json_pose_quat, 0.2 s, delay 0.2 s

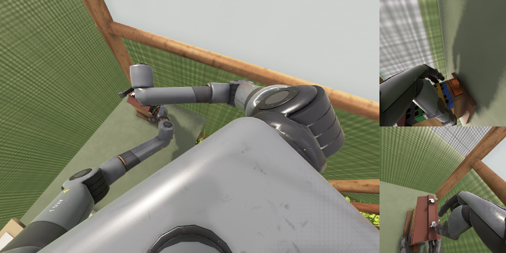R 569 -76 221, 2 0 -100, 100 -4 2, 9, tips 17 28 124, 25 64 125, 6 44 75, -13 41 67. L 554 -85 57, 76 45 -47, -50 86 1, 86, tips 16 5 124, 28 -98 125, 6 -98 125, -17 -97 121. Base. Camera 101 -34 727, 34 -24 -91, -57 -83 0
{"right": {"position": [0.569, -0.076, 0.221], "rotation": [0.006, 0.723, 0.691, 0.008], "gripper": 0.009, "thumb": [0.017, 0.028, 0.124], "index": [0.025, 0.064, 0.125], "middle": [0.006, 0.044, 0.075], "ring": [-0.013, 0.041, 0.067]}, "left": {"position": [0.554, -0.085, 0.057], "rotation": [0.495, -0.221, 0.829, 0.139], "gripper": 0.086, "thumb": [0.016, 0.005, 0.124], "index": [0.028, -0.098, 0.125], "middle": [0.006, -0.098, 0.125], "ring": [-0.017, -0.097, 0.121]}, "base": [0.000, 0.000, 0.000]}

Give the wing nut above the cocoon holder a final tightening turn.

{"right": {"position": [0.547, -0.095, 0.262], "rotation": [0.068, 0.711, 0.692, 0.106], "thumb": [0.016, 0.029, 0.124], "ring": [-0.013, 0.041, 0.066]}, "left": {"position": [0.511, -0.103, 0.079], "rotation": [0.495, -0.220, 0.829, 0.139], "gripper": 0.085, "index": [0.028, -0.097, 0.125], "middle": [0.006, -0.097, 0.125]}}
